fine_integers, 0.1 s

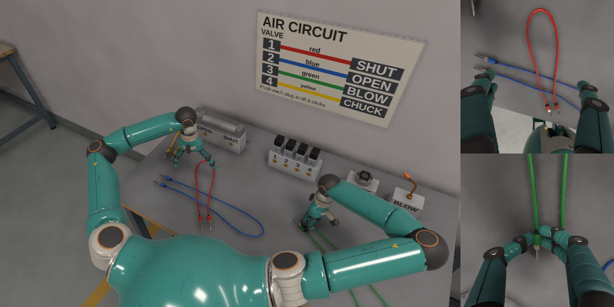R 386 -328 17, 2 7 -100, -69 72 4, 7, tips 0 -13 144, 12 10 146, -12 12 146. L 506 136 129, 0 0 -100, 0 -100 0, 126, tips 0 75 145, 12 -74 147, -12 -74 147. Base. Camera -239 -180 1015, 67 16 -72, 19 -98 -4
38611,-32795,1694,-11559,28734,875,695,0,-1298,14449,1152,1021,14585,-1151,1193,14645,50601,13631,12937,31410,24,-1,12610,0,7514,14544,1152,-7408,14653,-1151,-7408,14653,0,0,0

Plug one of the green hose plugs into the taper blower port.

38638,-32770,2796,-11444,28422,1054,0,0,561,13548,1151,-328,13969,-1152,-354,13961,50607,13624,12956,31411,25,2,12610,0,7514,14544,1152,-7408,14653,-1152,-7408,14653,-20,18,0
